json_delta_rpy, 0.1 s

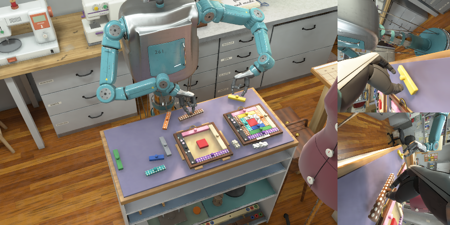R 363 36 60, 55 6 -84, -11 99 0, 2, tips 15 34 125, 17 59 126, 6 44 69. L 321 330 54, 40 -36 -85, 67 75 0, 22, tips 15 -21 125, 15 -73 125, 7 -43 74. Base. Camera 1480 -440 1293, -67 21 -71, 34 94 -3

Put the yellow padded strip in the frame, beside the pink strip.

{"right": {"position": {"x": 2.6, "y": -0.9, "z": 7.9}, "rotation": {"roll": 0.0, "pitch": 0.0, "yaw": -1.5}, "grip": 0.00, "middle": {"middle_x": 0.0, "middle_y": 0.0, "middle_z": -0.9}}}
